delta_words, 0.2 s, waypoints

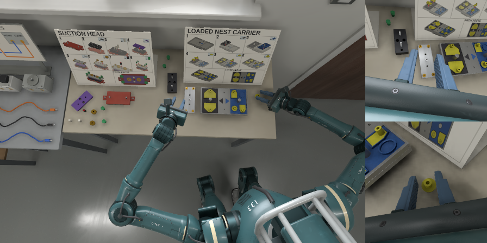R 407 1065 373, -65 58 49, 60 0 80, 30. L -14 878 280, 25 60 76, 95 0 -31, 30. Base. Camera 1095, 0 98 21, 100 0 0

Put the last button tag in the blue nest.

R left 2 down 9 away 2 tipaway 0 L right 1 tipaway 0 B500500500
